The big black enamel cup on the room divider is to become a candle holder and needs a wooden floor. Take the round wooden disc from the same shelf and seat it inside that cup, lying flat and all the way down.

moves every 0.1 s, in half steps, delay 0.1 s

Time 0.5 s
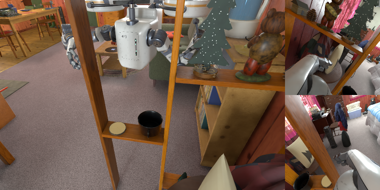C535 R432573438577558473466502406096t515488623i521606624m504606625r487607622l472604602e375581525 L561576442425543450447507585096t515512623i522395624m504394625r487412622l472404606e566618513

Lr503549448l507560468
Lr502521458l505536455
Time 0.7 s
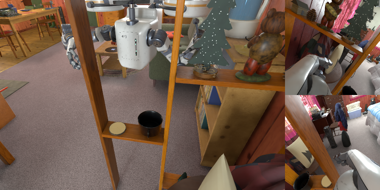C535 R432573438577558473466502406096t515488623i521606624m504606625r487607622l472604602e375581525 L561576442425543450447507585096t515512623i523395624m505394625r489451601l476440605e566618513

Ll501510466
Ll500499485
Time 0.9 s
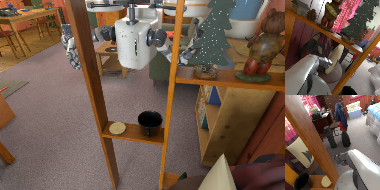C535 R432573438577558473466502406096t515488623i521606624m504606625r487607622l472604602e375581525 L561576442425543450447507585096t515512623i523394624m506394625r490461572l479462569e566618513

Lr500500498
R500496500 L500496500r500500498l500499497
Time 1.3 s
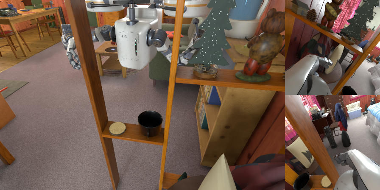C535 R432571438577558473466502406096t515488623i521606624m504606625r487607622l472604602e375580525 L561574442425543450447507585096t515512623i523394624m506394625r490461568l478461560e566617513

R500458500e500458500 L500458500l501500500e500458500
R500450500e500454496 L500448500r500499499e507452499
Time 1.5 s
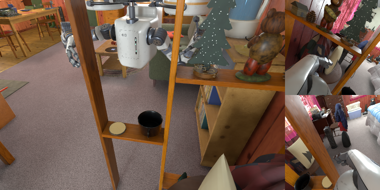C535 R432568438577558473466502406096t515488623i521606624m504606625r487607622l472604602e375575525 L561571442425543450447507585096t515512623i523394624m506394625r490461567l478461560e566612513

R500448500e500454496 L500450500r500499499e507452499
R500454500e499458497 L500454500e504456500
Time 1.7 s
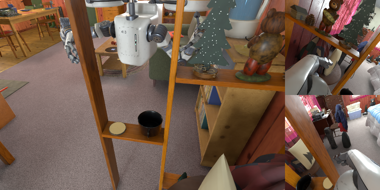C535 R432562438577558473466502406096t515488623i521606624m504606625r487607622l472604602e375570524 L561565442425543450447507585096t515512623i523394624m506394625r490460567l479461560e567607513

R500458500e501458498 L500458500e503458499
R500464500e500462500 L500464500e497464501
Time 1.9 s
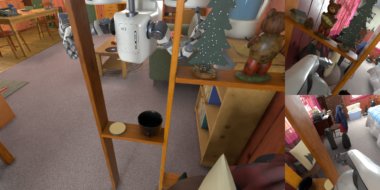C535 R432557438577558473466502406096t515488623i521606624m504606625r487607622l472604602e375566524 L561560442425543450447507585096t515512623i523394624m506394625r490460566l479461560e568602513

R500462500e500462500 L500462500e498462499
R500460500e500460500 L500460500e498460499
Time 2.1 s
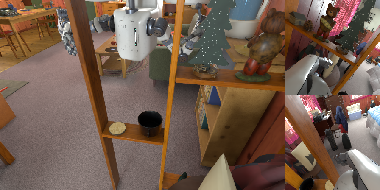C535 R432553437577558473466502406096t515488623i521606624m504606625r487607622l472604602e375562524 L561557442425543450447507585096t515512623i523394624m506394625r490460566l479461560e567598513

R500458500e500458500 L500458500e498458499
R500462500e499458502 L500462500e497460501
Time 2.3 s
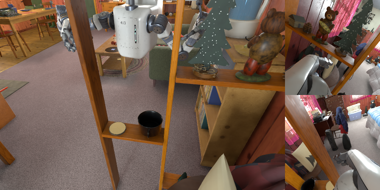C535 R432548437577558473466502406096t515488623i521606624m504606625r487607622l472604602e375557524 L561552442425543450447507585096t515512623i523394624m506394625r490460566l479461560e567594513

R500466500e500460504 L500466500e493464501
R500480500e499470506 L500480500e488476503
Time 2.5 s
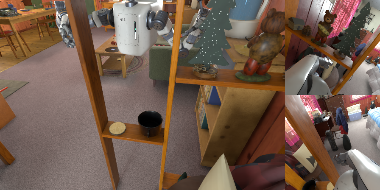C535 R432544437577558473466502406096t515488623i521606624m504606625r487607622l472604602e375553524 L561548442425543450447507585096t515512623i523394624m506394625r490460566l479461560e567590513

R500492500
hold
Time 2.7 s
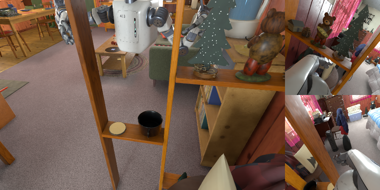C535 R432542437577558473466502406096t515488623i521606624m504606625r487607622l472604602e375551525 L561546442425543450447507585096t515512623i523394624m506394625r490460566l479461560e566588513

hold
hold
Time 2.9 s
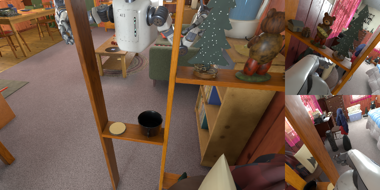C535 R432543438577558473466502406096t515488623i521606624m504606625r487607622l472604602e375551525 L561546442425543450447507585096t515512623i523394624m506394625r490460566l479461560e566589513

hold
L483514485504506497500t500491501i500512501m500509500
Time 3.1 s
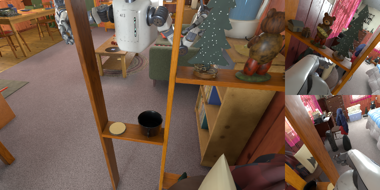C535 R432543437577558473466502406096t515488623i521606624m504606625r487607622l472604602e375551525 L561546442425543450447507585096t515512623i523394624m506394625r490460566l479461560e566589513

L461532470505514494500t500488501i500515501m500512500
L443546457509520491500t500486501i500513500m500512500
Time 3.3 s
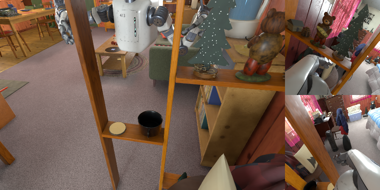C535 R432543438577558473466502406096t515488623i521606624m504606625r487607622l472604602e375551525 L558549440424545453450506587091t515507624i523403626m506399625r490460566l479461560e565589512

L434556453510524487500t500488500i501511500m500512500
L428560451510526487500t500488500i501512500m500512500
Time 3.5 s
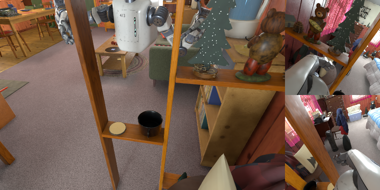C535 R432543437577558473466502406096t515488623i521606624m504606625r487607622l472604602e375551525 L552554435422550461458504591075t515498624i523411625m506407625r490460566l479461560e565590510

L425560453510526487500t500488500i500512500m500512500
L420562453509524486500t500489500i500511500m500512500
